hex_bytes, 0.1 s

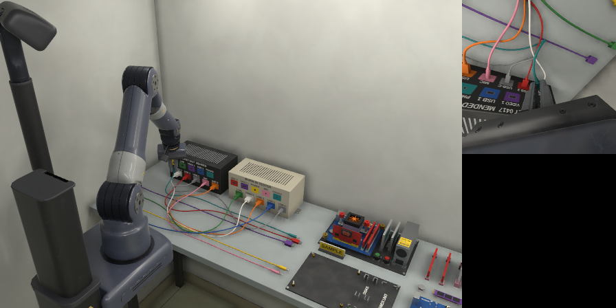R -245 919 1563, -3 97 25, -99 0 -10, 8. Base. Camera 1825, 0 48 88, 100 1 0

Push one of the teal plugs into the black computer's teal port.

85C73E7DF8348128DFFFF800800800
